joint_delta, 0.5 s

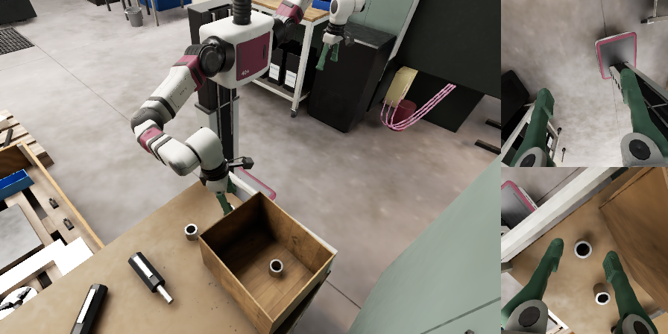R joints 17 73 81 -98 93 -42, 420 -432 986, 19 17 -97, 65 -76 0, 62. L joints 1 131 128 -56 67 -149, 272 287 1099, 0 0 -100, 0 -100 0, 100. Torso joints 762. Camera 756 -742 1608, -44 52 -73, 74 68 4

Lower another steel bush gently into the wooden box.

R483482497484481491500 L499503500502498499500
